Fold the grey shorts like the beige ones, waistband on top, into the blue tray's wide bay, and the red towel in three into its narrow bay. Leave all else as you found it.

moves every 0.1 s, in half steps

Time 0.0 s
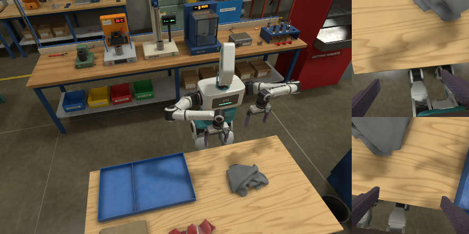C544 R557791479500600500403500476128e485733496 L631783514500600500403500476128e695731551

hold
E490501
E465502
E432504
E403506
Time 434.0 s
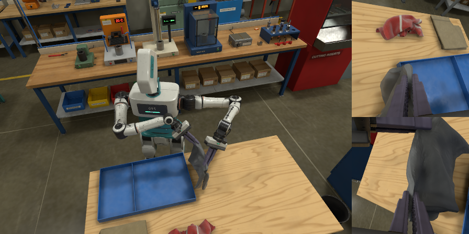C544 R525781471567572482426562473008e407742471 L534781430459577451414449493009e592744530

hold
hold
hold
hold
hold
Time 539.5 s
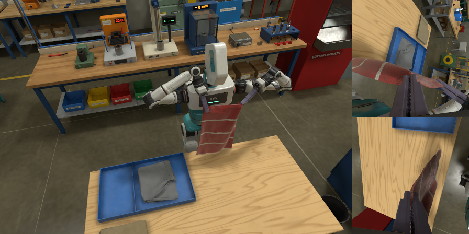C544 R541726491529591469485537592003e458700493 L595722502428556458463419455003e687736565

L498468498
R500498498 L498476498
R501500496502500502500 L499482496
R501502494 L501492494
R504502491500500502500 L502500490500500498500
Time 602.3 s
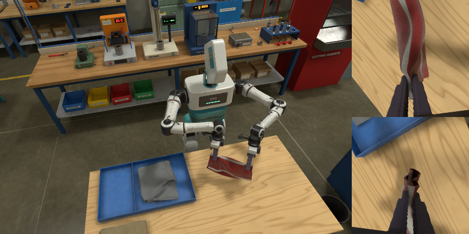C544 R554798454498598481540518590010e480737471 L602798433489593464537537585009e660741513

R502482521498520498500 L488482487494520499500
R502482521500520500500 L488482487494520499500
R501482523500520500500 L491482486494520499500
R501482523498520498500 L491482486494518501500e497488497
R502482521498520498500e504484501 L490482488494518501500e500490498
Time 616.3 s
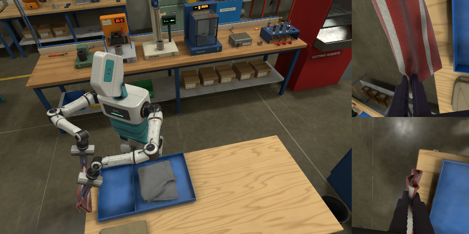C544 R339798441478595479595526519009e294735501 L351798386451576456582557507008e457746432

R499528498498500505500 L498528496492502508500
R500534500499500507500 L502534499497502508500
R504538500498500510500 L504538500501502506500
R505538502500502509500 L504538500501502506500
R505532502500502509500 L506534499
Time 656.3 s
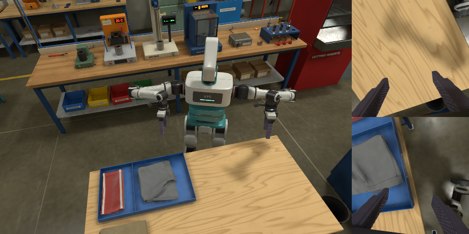C544 R467779503496598480519521596090e415738560 L636769478504597475520524595090e686739538

B506500443
R498500500 L498500498 B507499436
R499500502 B507499435
B506500441
B505500451
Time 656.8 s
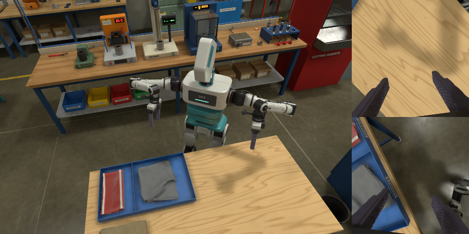C544 R451779522492598481541521589090e414738589 L609769458498597475541524588090e672739505

B504500466
R502500499 B502500483
L503500501
R504500498
hold
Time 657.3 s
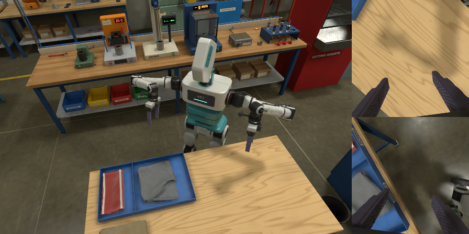C544 R449779526491598481544521587090e415738597 L604769455497597475545524586090e667739497

hold
hold
hold
R508510480499508498496 L470514498496508506493
R514522461499516494492 L439528495492518511487
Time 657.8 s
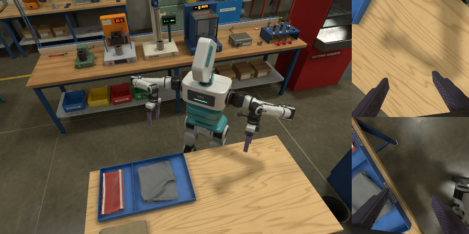C544 R450780523491598482548520585090e415738595 L599771454493596473548527584090e667739497

R518526455498520492500 L428534494490522512500
R518524457496520493495 L428532494491522513481
R518526457496518493500 L428532496491520513500
R517526458497518495496 L428534496491520513494
R517526458497520495500 L428534494491522513500
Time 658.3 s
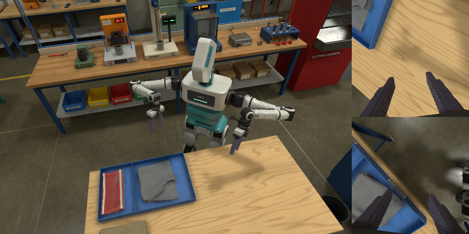C544 R454788511494598481564518574075e415741583 L579780453476592468559540570065e665739494

R518526460496520493496 L428532496491522513494
R517528462496518493500 L428532496491520513500
R516528465496518493496 L428534496491520513494
R518528464498518492500 L430534495489522514500
R518528464498520492497 L431534497489522514495
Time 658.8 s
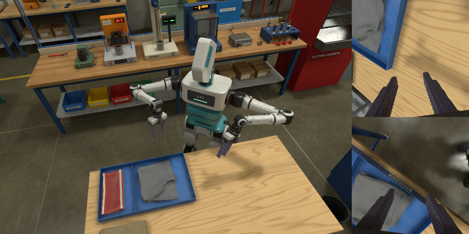C544 R459795501498598480578514561064e416744573 L560790452459585467566553553048e661740488

R516528465497518495500 L430534495491520513500
R517530467497516495500 L428534496493518513500e471500470
R517530467496516493500 L428534496495516512500
R517530467498516492496 L431534497496516511496
R516532469499516494500 L431536497496516509500
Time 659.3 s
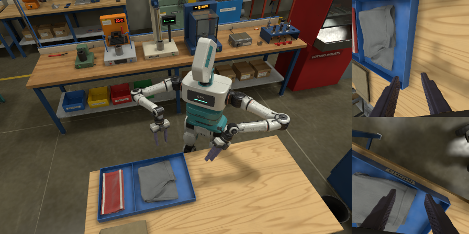C544 R464804491500598479588510547060e419749566 L540799451445578471568562539044e653741479

R519532470497514495497 L431536497494516510500
R517532471497514495500 L431536497496516511500
R517532471499516494500 L431536497496514511496
R517532471499516494500 L431536497495514512500
R517532471499514494496e511512478 L432536499494516510500
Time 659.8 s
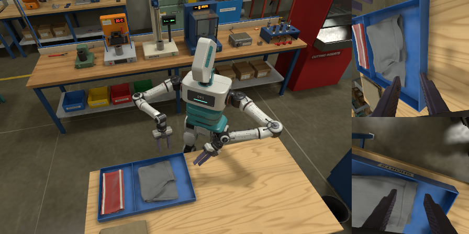C544 R468813483503598478594505534053e422754559 L521810450434571476567570526040e641747470

R517534476499514494500 L432536499496516509500
R517534476496514493497 L431536497496514511496
R517536476496516493500 L432538499496514511500
R518532478499514494500 L437534500496514509500
R511520486498508496500 L462520499496510506500
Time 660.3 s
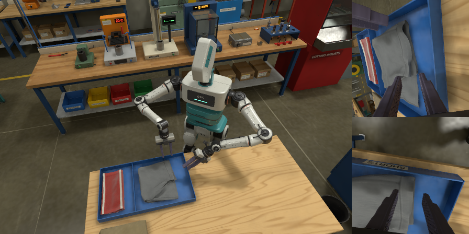C544 R473822477505597477598500521050e425759554 L503819450426565484563576514036e627754464

hold
L500498500
R498498501500500500500
R497502499
R496514497502500504500
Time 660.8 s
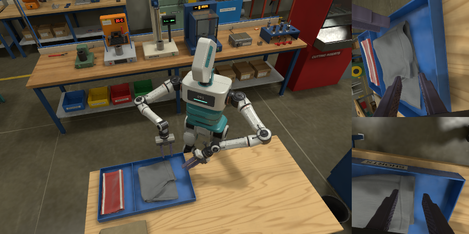C544 R473822477505597476598500521050e425759554 L503819450425564484563577513036e625755463

R496528497503502510500
R496532497501502511500
R495532498501502511500
R495534498502502508500
R497536499
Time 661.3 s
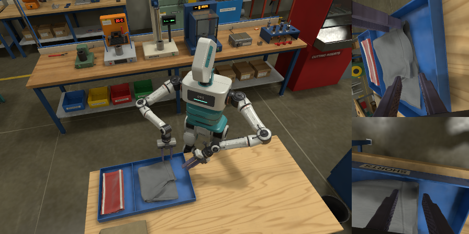C544 R471831476496598478598508519050e428762551 L503819450425564484563577513036e626755463

R499534498501500502500
R499530498
R500518500
hold
R500500500
hold
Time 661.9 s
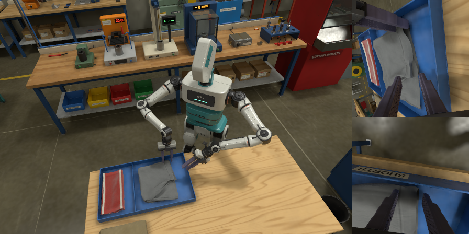C544 R471837476496598478598508519050e429765550 L503819450425564484563577513036e626755463

hold
R500502500
R500506500
R500508500
R502508499
R502508499
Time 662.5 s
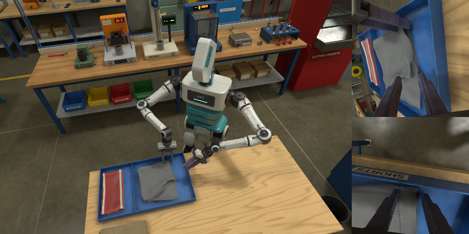C544 R472838476496598478598508519050e429766550 L503819450425564484563577513036e626755463

R500508500
R500508500
R500508500
R500508500
R500508500
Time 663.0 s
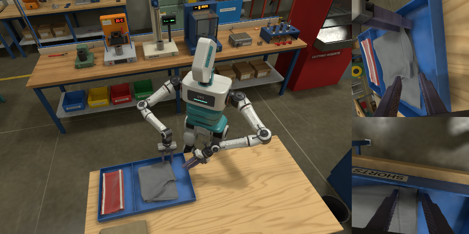C544 R472840476496598478598508519050e430766550 L503819450425564484563577513036e626755463

R500508500
R500508500498500501500
hold
hold
R500500500
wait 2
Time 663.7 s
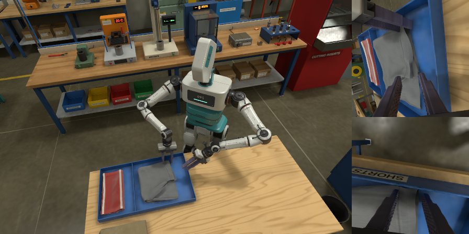C544 R472841476495597478598509519050e430767551 L503819450425564484563577513036e626755463

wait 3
R500502500
R500504500
R500506500
hold
R500506500502500499495
R497506499500500500500
R496506500499500503490
R493506499
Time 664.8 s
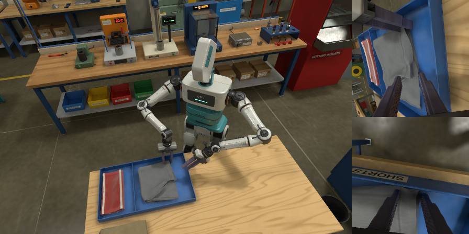C544 R471841476495597477598509519041e430767551 L503819450425564484563577513036e626755463

R490504498499502503492
R490506498
R493506499500502504496
R490506498
R490506498500500504494
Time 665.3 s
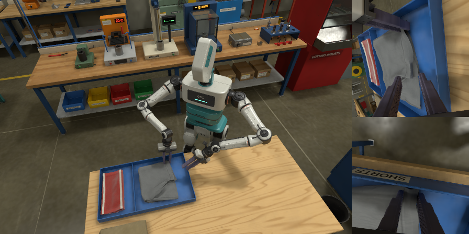C544 R470841476493597477598511518030e430767550 L503819450425564484563577513036e626755463

R487506497499502507500
R491506500499502507494
R488506499499502507500
R490506498499502507495
R488506499
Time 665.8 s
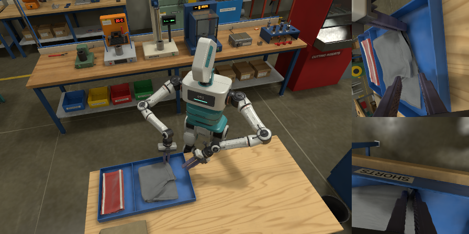C544 R468841475487596476597517517014e430767549 L503819450425564484563577513036e626755463

R491506500499500503495
R488504499
R493506499501502502497
hold
R498506501500500500500
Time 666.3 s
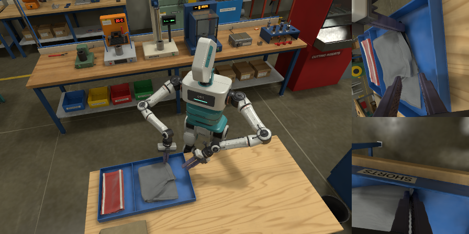C544 R467841475486596476597519517005e430766549 L503819450425564484563577513036e626755463

hold
hold
R496508502500500500490
hold
R498506501
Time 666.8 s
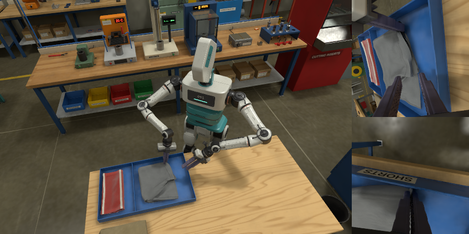C544 R467841475486596475597519517004e430766550 L503819450425564484563577513036e626755463

hold
R498508501
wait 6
R497496499500500500500
R495490498498502501500
R495486498
R496482497498502501500
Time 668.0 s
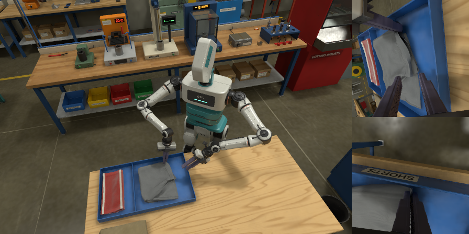C544 R466838475485596474597519516004e430766550 L503819450425564484563577513036e626755463

R498480496496500502500
R498478496496500500500
R496478497496502500500
R497480499496502502500
R499482498
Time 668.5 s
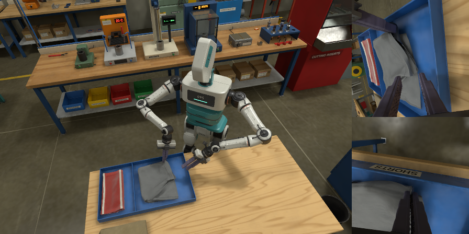C544 R466833474484594471597521515004e428764551 L503819450425564484563577513036e626755463

R498480496496500502500
R498480496
R497480499496502500500
R499480498496502500500
R498480496496500502500
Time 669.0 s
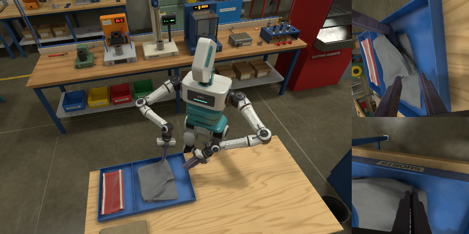C544 R466827473483593468597522513004e427762551 L503819450425564484563577513036e626755463

R496480497496500502500
R497482499
R499488498
hold
hold
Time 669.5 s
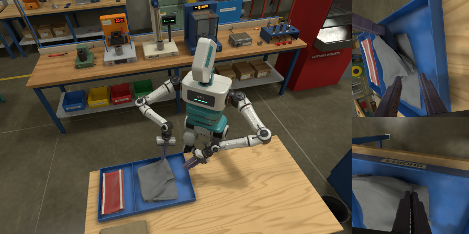C544 R465824473483593467597523513004e427760551 L503819450425564484563577513036e626755463

hold
R497492499496502502500
R495484496497502504500
R495480494497502504500
R495480496497502504500
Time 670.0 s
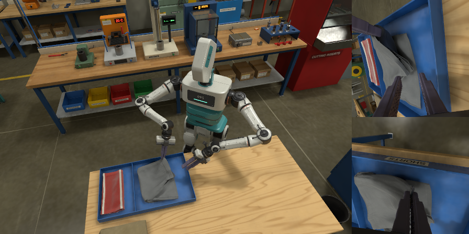C544 R464821472480592465596525511004e427759551 L503819450425564484563577513036e626755463

R494480496496502506500
R493478495
R495480494497502504500
R495480494497502504500
R495480494496500505500
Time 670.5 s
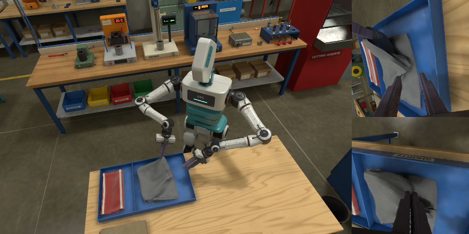C544 R463815470476590463595529509004e427757550 L503819450425564484563577513036e626755463

R495480494496500505500
R493480495497502504500
R495480496497502504500
R498488496
R499496498499500503500
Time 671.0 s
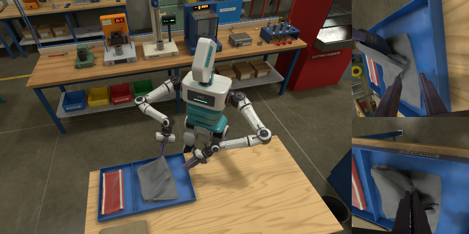C544 R461811469473588461594532508004e427755549 L503819450425564484563577513036e626755463

hold
hold
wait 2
L481504503505488502508
L464508505511478504516
L457512504513472504500
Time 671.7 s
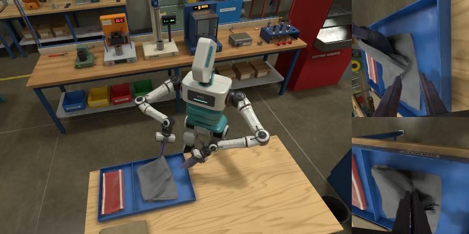C544 R461811469473588461594533508004e427755549 L499820451426564481560577521036e622760463

L458512501513472504524
L458516501512472505500
L459518499512472505518
L460520496513472504500
L462522495511474504500
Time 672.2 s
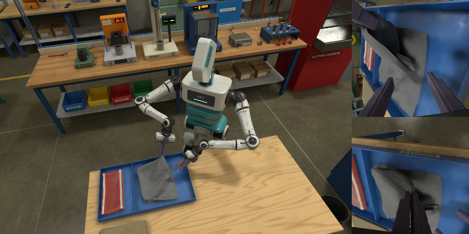C544 R461811469473588461594533508004e427755549 L487825450429564469548575546069e609772464

L462526492506482504500
L464526491504492503500
L478516496
L493506499
hold
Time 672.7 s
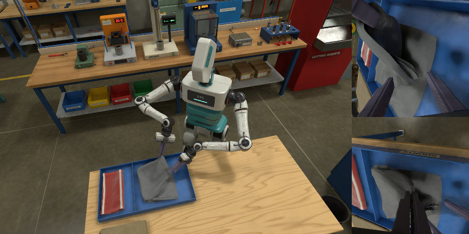C544 R461811469473588461594533508004e427755549 L480830449431564466543574552069e601777466

hold
L494504496
L486506494499498498500
L482504491
L481500489
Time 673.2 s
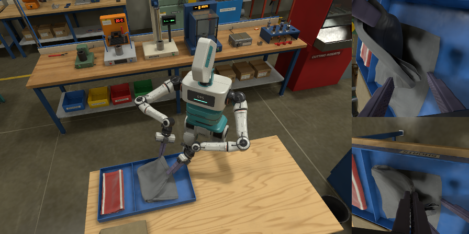C544 R461811469473588461594533508004e427755549 L477830447432564465543574552069e598778466

L483498488
L483498488
L483500488
L483500488
hold
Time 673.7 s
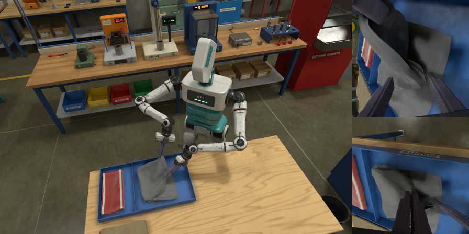C544 R461811469473588461594533508004e427755549 L472830444432564465543574552069e593777466

hold
L500500500
hold
R500498500
R499488503
R499478503
R498472501
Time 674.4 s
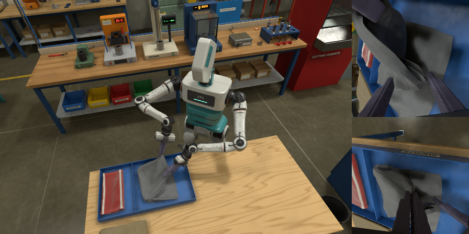C544 R461809469473588461594533508004e427754549 L472830444432564465543574552069e593777466

R497472504502500499500
R497474504
R496476502
R498484501
hold
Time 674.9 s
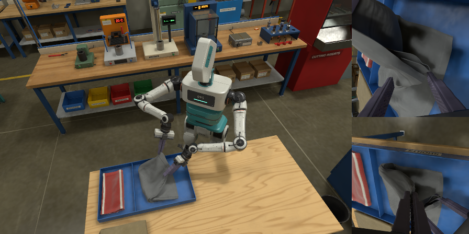C544 R461803470473588462594532508004e426751549 L472830444432564465543574552069e593777466

hold
hold
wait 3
L503500501
L519500506
L537500510
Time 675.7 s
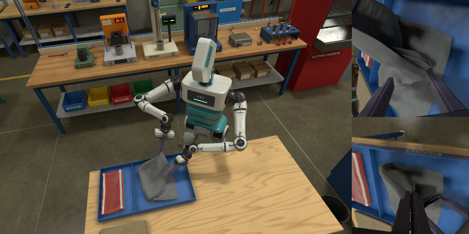C544 R461803470473588461594532508004e426751549 L474830445432564465543574552069e594777466

L539498511503502501500
L535496511503500501500
L527498513504494503500
L522498511505490506500
L517494512506484508500
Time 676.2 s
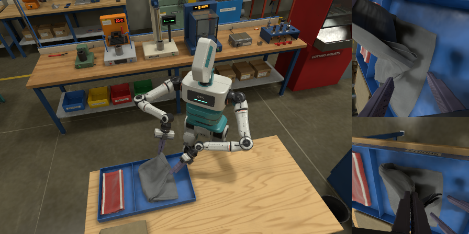C544 R461803470473588462594532508004e426751549 L483830448431564465539573556069e604779467

L515492512507480510500
L514490513508480512500
L514492513510480511500
L510490515509480509500
L506490517509480509500e497518513
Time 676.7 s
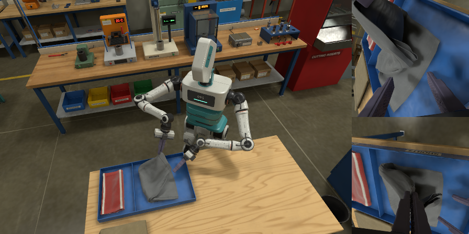C544 R461803470473588462594532508004e426751549 L487827452433560457521571567069e606786471

L505490515510478511500e496520513
L505490513508478512500
L503490514507480510500
L500490513509480509500
L497492513509480509500
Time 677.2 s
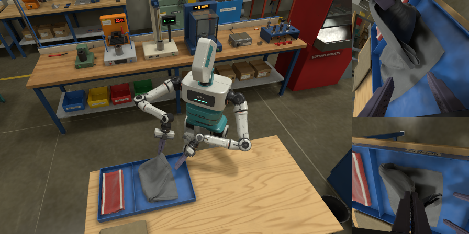C544 R461803470473588462594532508004e426751549 L488824456437558449499566575069e604792476

L494492514508480512500
L490494512508480512500
L488494511509480509500
L484494508509480509500
L482494509508480512500
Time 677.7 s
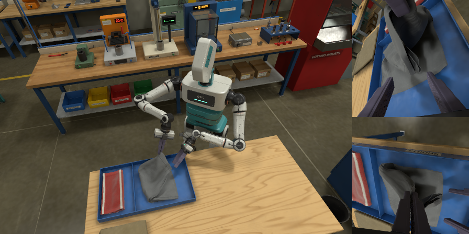C544 R461803470473588462594532508004e426751549 L485823459442557442479558579069e596798481

L478494509508478512500
L478496509509480509500
L487496505505488504500
hold
hold
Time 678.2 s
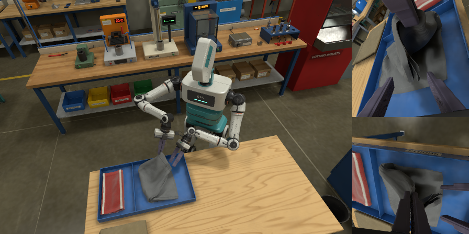C544 R461803470473588461594532508004e426751549 L481821460446556437464552578069e588801486

hold
hold
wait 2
L492510493
L486518485
L482518482
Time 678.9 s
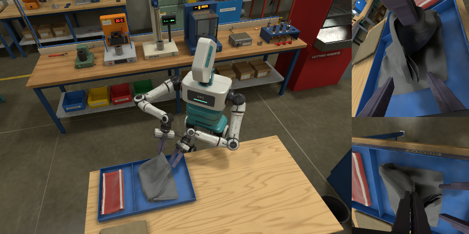C544 R461803470473588462594532508004e426751549 L479824459446556437464552578069e588801486

L484518481
L484518481
L484518481e493494495
L484518481
L485518483
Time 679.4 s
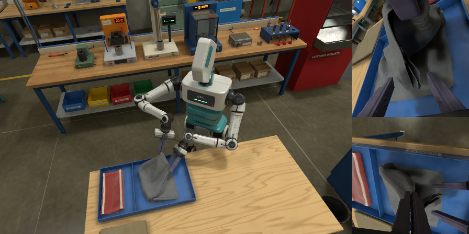C544 R461803470473588462594532508004e426751549 L475829453446556437464552577069e585800486

L491512491
hold
hold
hold
L500500500500502500460
L500500500500502500460
